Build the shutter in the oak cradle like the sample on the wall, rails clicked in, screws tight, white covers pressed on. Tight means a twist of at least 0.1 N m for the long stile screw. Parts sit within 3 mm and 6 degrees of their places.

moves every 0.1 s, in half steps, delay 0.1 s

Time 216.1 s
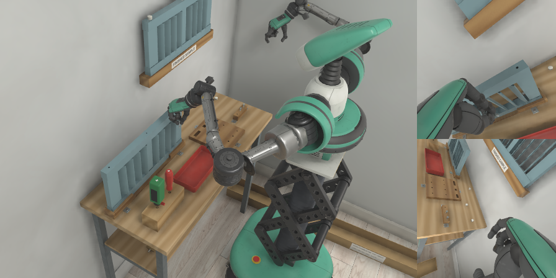C543 R591746698499600500404499472040t516509616i515585618m506543574r491540566l479539559e679716659 L480761551501600500593499464000t515461624i524451625m506448625r490459562l479460556e524727461

L430474412500496502500
L430478414499496502500
L428480414498496500500
L427484415500496500500
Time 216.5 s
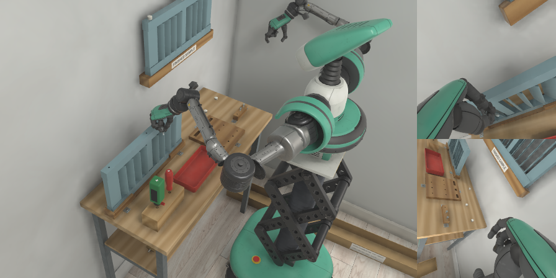C543 R591746697499600500404499472040t516509616i515585618m506543574r491540566l479539559e679716659 L465756533501600500594499466000t515461624i524451625m506448625r490459562l479460556e530723452

L426484413500496500500
L426488413500496500500
L425490415500494502500
L423494415e495494505
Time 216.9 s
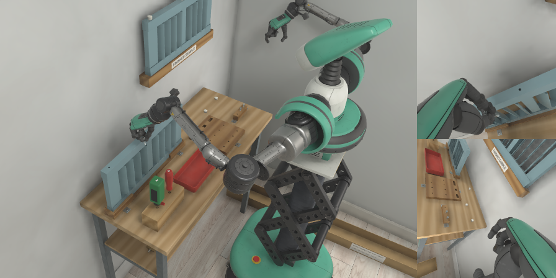C543 R591746698499600500404499472040t516509616i515585618m506543574r491540566l479539559e679716659 L449753515502600500595498468000t515461624i524451625m506448625r490459562l479460556e532722450

L423498417500496500500
L425500419500496500500
L431506426499494502500
L448506446
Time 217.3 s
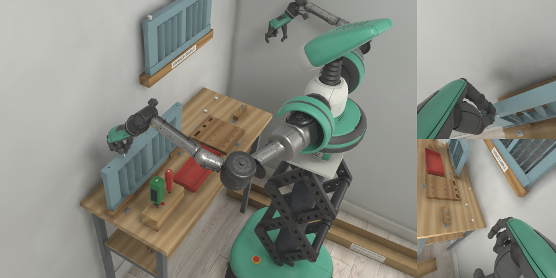C543 R591746697499600500404499472040t516509616i515585618m506543574r491540566l479539559e679715659 L433752498502600500596498471000t515461624i524451625m506448625r490459562l479460556e529722453

L470508470499496502500
L489508488
L497508497
hold
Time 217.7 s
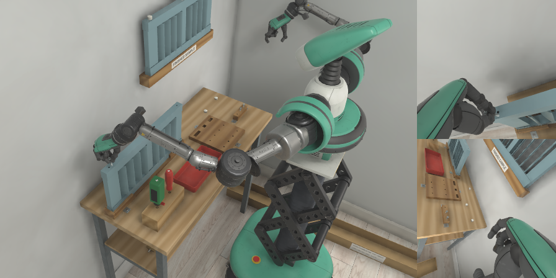C543 R591746697499600500404499472040t516509616i515585618m506543574r491540566l479539559e679715659 L425754490501600500597499474000t515461624i524451625m506448625r490459562l479460556e527722457

L500502500
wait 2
L500500500
hold
L499500502498500499500
L494500510485500499500
